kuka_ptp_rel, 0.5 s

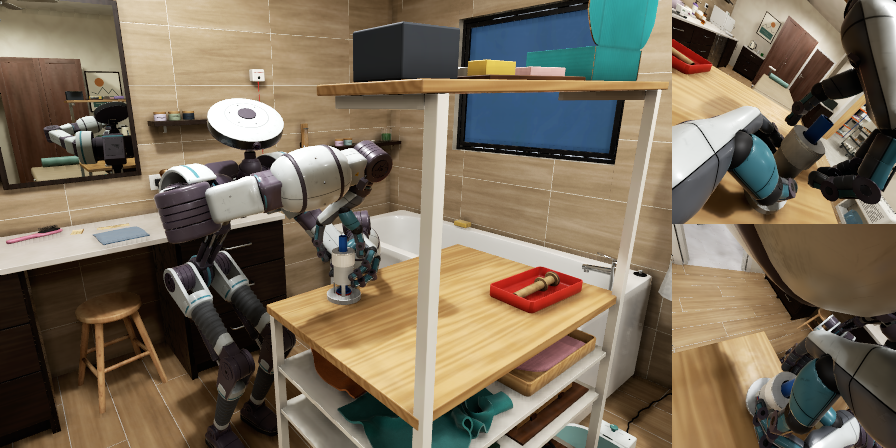R joints 137 34 -85 100 122 -116 -126, 646 -105 127, 18 7 -98, -92 -34 -19, 74, tips 21 11 153, 30 105 155, 6 105 155. L joints 65 22 -29 131 40 -66 82, 648 -97 66, 1 -91 -40, -100 -1 0, 45, tips 21 -25 153, 30 -90 155, 6 -91 155. Torso joints 282. Camera 1319 -942 519, -61 74 -28, 77 63 -2

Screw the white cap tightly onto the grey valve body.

R: PTP_REL {A1 1.23, A2 0.14, A3 -1.66, A4 0.24, A5 0.61, A6 1.06, A7 -0.52}
R: GRIP(57.5)
R: SET_thumb({thumb_x 0.1, thumb_y 10.2, thumb_z 0.0})
R: SET_index({index_x 0.2, index_y -9.9, index_z 0.0})
R: SET_middle({middle_x -0.2, middle_y -9.7, middle_z 0.7})
L: PTP_REL {A1 -0.06, A2 0.01, A3 -0.01, A4 0.07, A5 -0.05, A6 0.00, A7 0.01}
L: GRIP(30.7)
